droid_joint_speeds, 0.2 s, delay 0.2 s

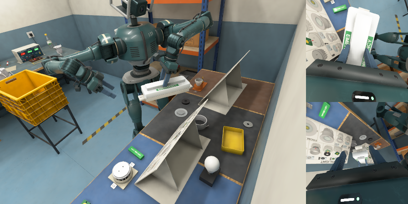R joints 93 83 -79 107 -53 79 -56, 405 -301 316, 11 63 -77, -99 17 0, 70. L joints 112 17 -103 88 123 -68 146, 451 -43 300, -6 -35 -94, -99 16 0, 43. Torso joints 427. Base. Camera 1127 -386 754, -74 30 -61, 44 89 -10

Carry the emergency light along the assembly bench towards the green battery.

[0.00, 0.00, 0.00, 0.01, 0.00, 0.00, 0.00, 0.36, 0.00, 0.00, 0.00, 0.01, 0.00, 0.00, 0.00, 0.70, 0.000, 0.012, -0.164, 0.28]
